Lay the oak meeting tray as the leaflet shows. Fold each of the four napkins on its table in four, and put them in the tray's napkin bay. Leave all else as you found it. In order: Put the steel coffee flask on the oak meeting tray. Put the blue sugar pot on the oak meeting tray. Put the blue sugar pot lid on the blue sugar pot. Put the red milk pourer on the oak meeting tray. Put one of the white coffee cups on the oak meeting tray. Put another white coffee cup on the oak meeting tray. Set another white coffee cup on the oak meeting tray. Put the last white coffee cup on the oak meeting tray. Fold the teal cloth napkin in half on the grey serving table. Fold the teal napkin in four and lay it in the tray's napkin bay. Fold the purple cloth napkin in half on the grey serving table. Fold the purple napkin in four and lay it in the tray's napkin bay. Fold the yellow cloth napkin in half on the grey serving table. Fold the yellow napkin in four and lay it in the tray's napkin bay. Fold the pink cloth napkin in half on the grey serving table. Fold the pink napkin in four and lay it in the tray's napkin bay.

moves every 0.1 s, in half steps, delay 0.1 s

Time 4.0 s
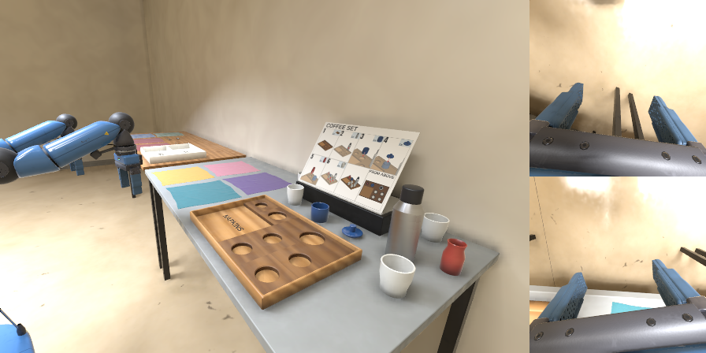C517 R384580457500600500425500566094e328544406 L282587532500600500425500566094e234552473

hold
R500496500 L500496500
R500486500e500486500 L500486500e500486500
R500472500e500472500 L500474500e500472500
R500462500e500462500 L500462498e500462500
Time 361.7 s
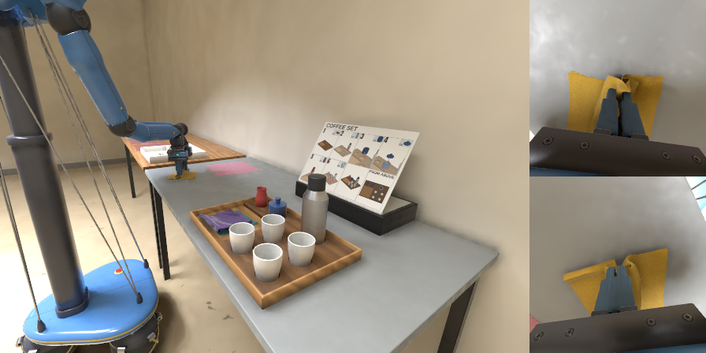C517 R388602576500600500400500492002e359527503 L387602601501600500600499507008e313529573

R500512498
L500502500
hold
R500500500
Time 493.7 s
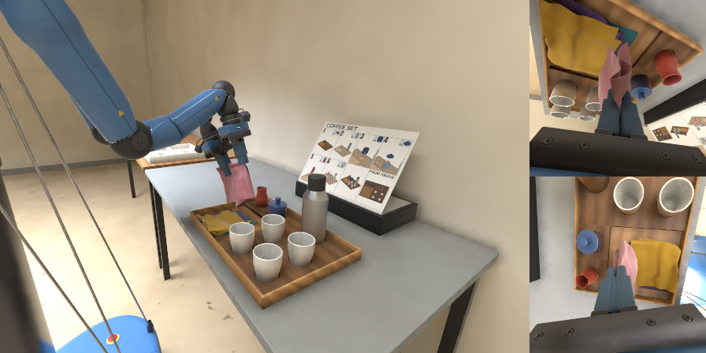C517 R487552449527596491433512427002e423524397 L474565462544586475565488575006e370527463

R517514484516516507500 L520502498516512509500
R516514486514514507500 L518502496514512509500
R516512488514512507500 L518500498514512507500
R514512489514512507500 L518502500514512507500
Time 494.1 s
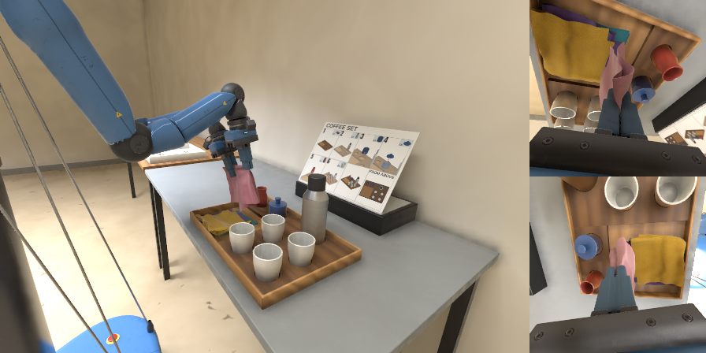C517 R491555445519598500423515438002e425525393 L479566461535592482574484565006e380523463

R512512489511510506500 L518502498511510506500
R512510491511510504500 L516500497511508504500
R511508494509508504500 L512500499509506504500
R505504495505504503500 L506500499507504503500
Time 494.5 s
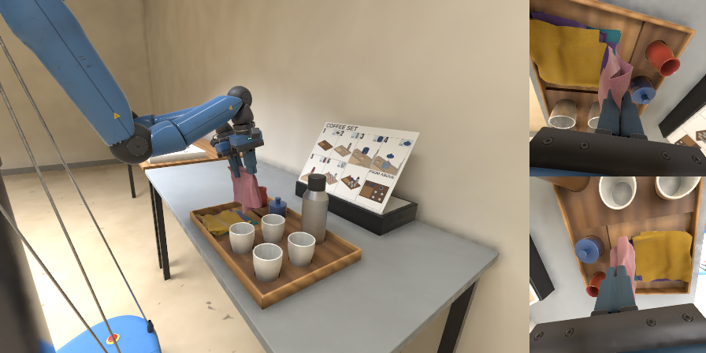C517 R494558443516598507418517445002e426525391 L482566461530595488579482558006e385521462

hold
hold
hold
hold
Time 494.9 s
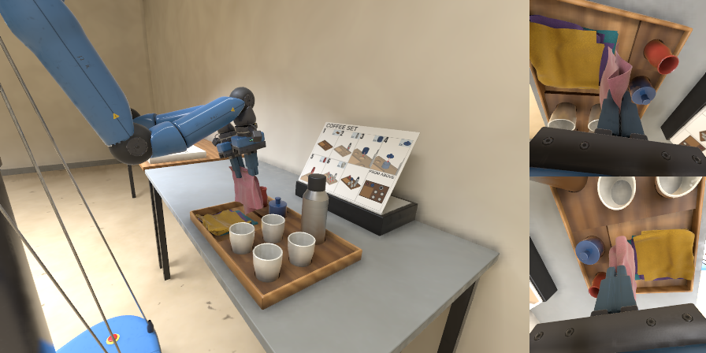C517 R494558443515599509417517447002e426525390 L483566461529595490580481556006e387520461

hold
hold
hold
hold
hold
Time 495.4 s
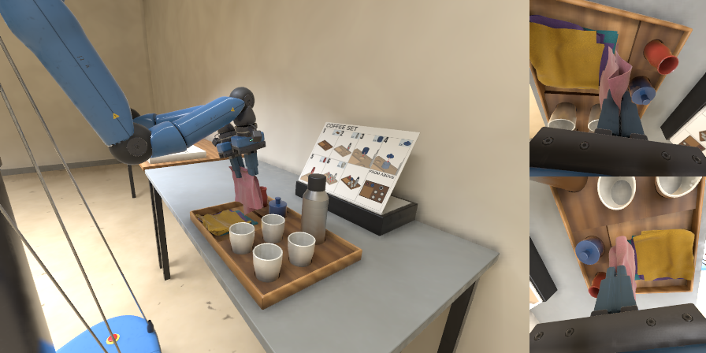C517 R494558443515599509417517446002e426525390 L483566461529595490580481556006e387520461

hold
hold
hold
hold
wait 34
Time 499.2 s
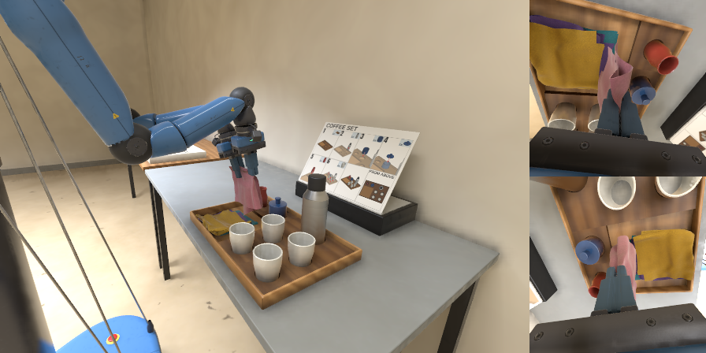C517 R494558443515599509417517446002e426525390 L483566461529595490580481556006e386520461

hold
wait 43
R495494503496496499500 L494498501496496499500
R489490506491492496500 L486498503491494496500
R486488511489490494500 L482498502487492495500
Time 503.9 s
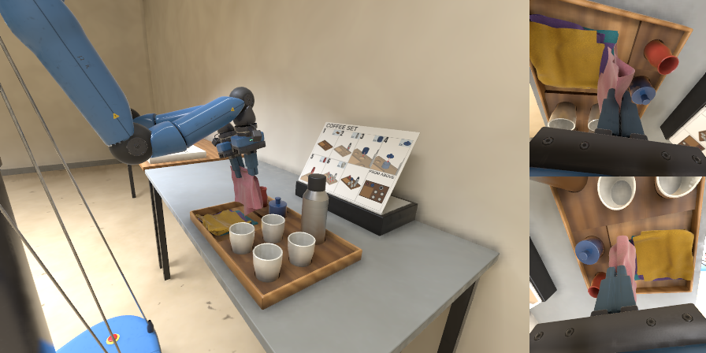C517 R494558443515599507419517444002e426525391 L482566461530595489579482558006e384521462

R484486512489490494500 L480496502486490493500
R482484512486488493500 L478496503486488493500
R481484514484486491500 L478496501484486493500
R481482516484484491500 L478496503484486491500
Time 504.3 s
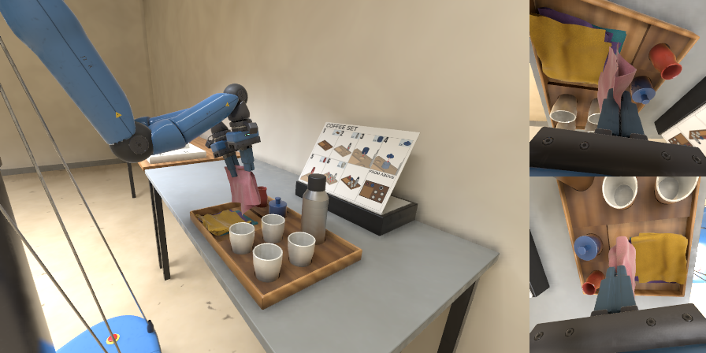C517 R491555445519598500424515437002e425525393 L478566461535592482574484565006e379524463

R481482516484484491500 L478496503483484489500
R481484516483484489500 L478496503483484489500
R479484519483482487500 L478498503483484487500
R479484519483482487500 L480498504483484487500
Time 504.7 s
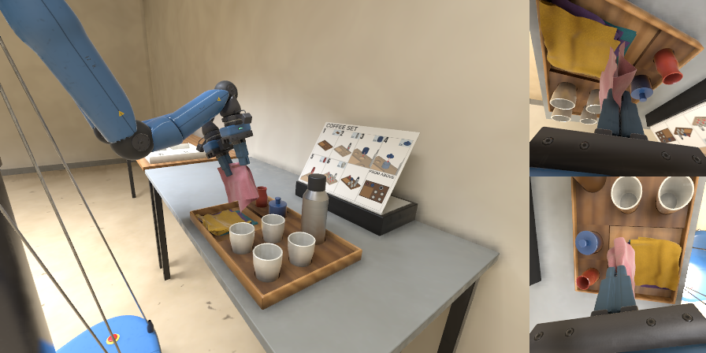C517 R486551449529595489435511425002e422524398 L473565462546585475563489576006e367528463

R479486519483482487500 L480498504483482487500
R482488520485480487500 L483498506484482485500
R482488522485480487500 L485500505486482484500
R482488522486482484500 L487498507486482484500
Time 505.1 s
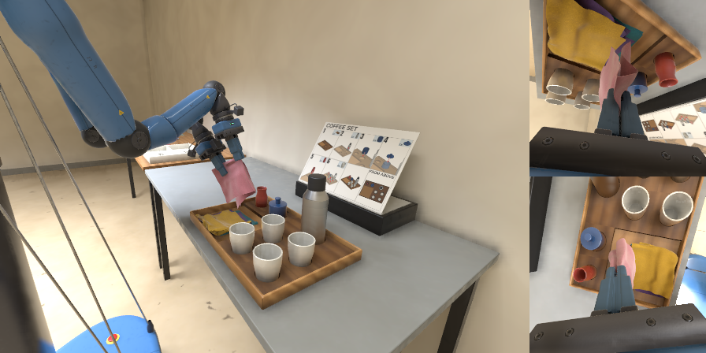C517 R482548454540590483447507415002e418524401 L469564463558576472551492585006e356531462

R484488522486482484500 L487498507486482484500
R484488522489480486500 L489500506488484484500
R484490522489480486500 L491500508488484484500
R484492520491482486500 L491498508491484486500
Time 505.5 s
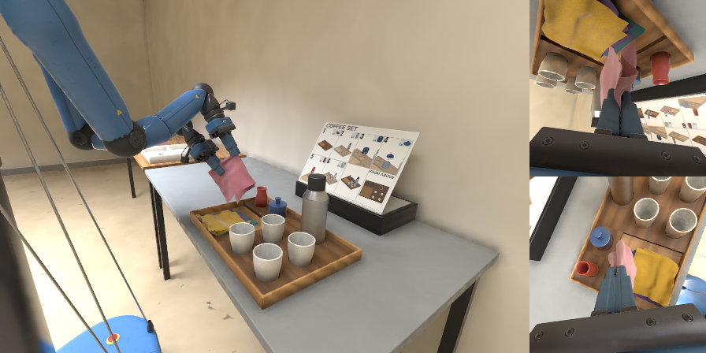C517 R478545459553583481461504408002e414524403 L466564465570566473539496592006e347532460

R486492519491484486500 L491498508493484487500
R488492519493486487500 L493500508493484487500
R489494517493486487500 L495500507493486487500
R489496515494486489500 L497500507494490489500
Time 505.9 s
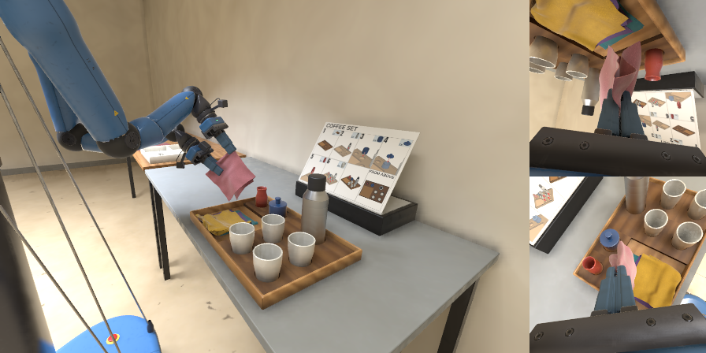C517 R475544463562577483471501404002e411525403 L465564466578558478528498596006e341533459

R490496512496490491500 L497500507496490491500
R495498507 L499498504
R500500502500498500500 L498498502500498498500
L500500500
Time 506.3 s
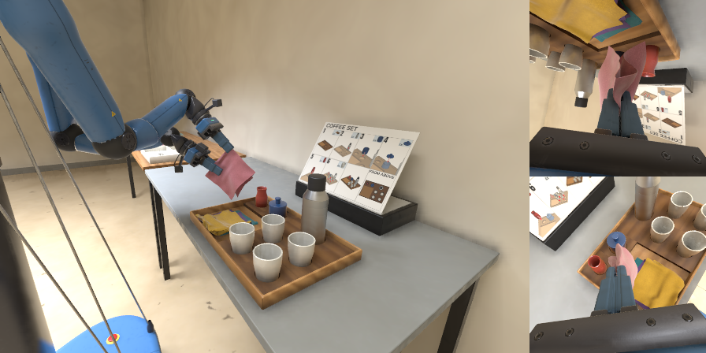C517 R473543466568572485478500402002e409525402 L464564468583552482522499598006e338533458

hold
hold
hold
hold
